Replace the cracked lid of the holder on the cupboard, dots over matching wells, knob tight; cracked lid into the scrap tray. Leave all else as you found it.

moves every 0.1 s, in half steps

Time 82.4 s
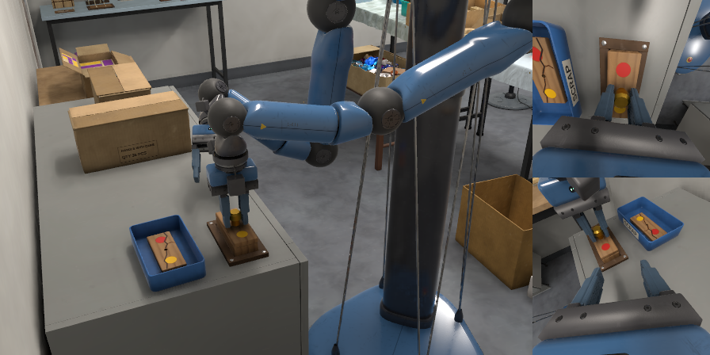C528 R462649526503557418400500497066e527659583 L476658493500600499598500518027e552607517

L500500502500606500500
L502500501502606500500
L502500501502604500500
L502500501500604500500
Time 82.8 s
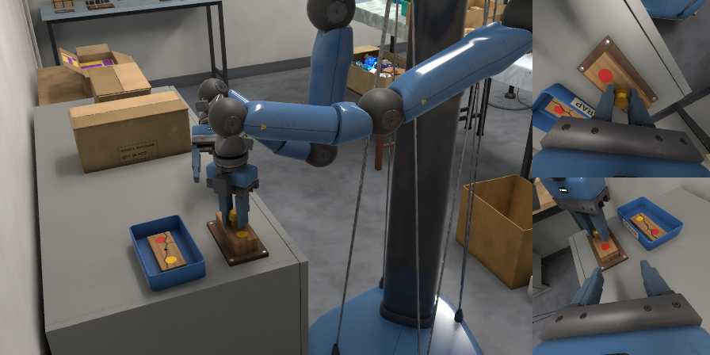C528 R462649526503557418400500497066e527659583 L476658493499600499582500442027e553608516

L502500501500606498500
L502500501500604498500
L502500501500604498500
L502500501500604498500
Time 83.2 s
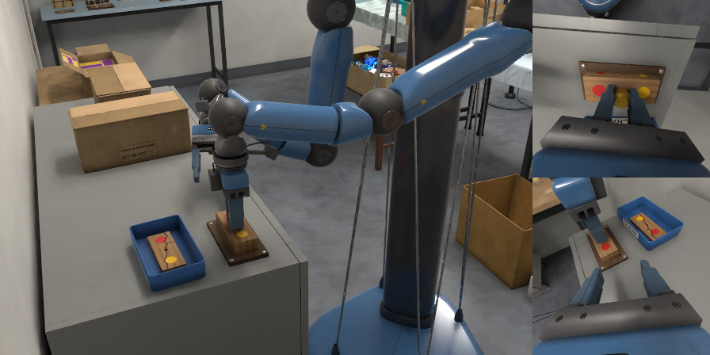C528 R462649526503557418400500497066e527659583 L476658493499600499516500401027e553608517

L502500501500604498500
L502500500500606498500
L502500500500606498500
L502500500500604498500
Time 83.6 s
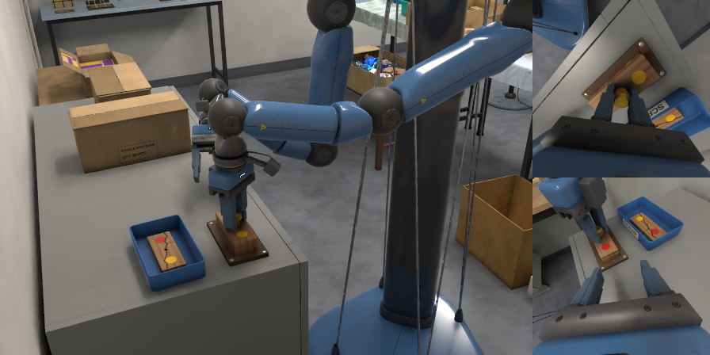C528 R462649526503557418400500497066e527659583 L476658493500600500449500414027e553607516

L502500500500604500500
L502500500500604500500
L502500500500604498500
L502500500498606500500
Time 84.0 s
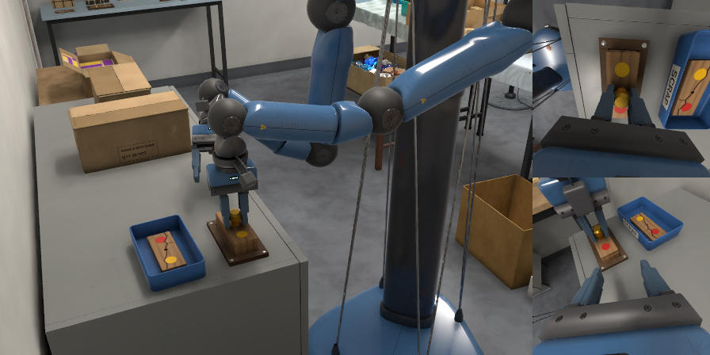C528 R462649526503557418400500497066e527659583 L476658493500600500401500485027e552607516

L502500500498606500500
L502500500500604498500
L502500500500604498500
L502500500498604500500
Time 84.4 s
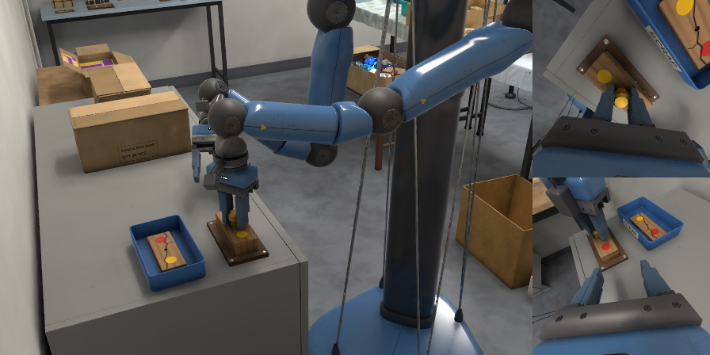C528 R462649526503557418400500497066e527659583 L476658493500600500420500560027e553607516

L502500500498598500500
L502500500498562500500
hold
L500500500500502498500
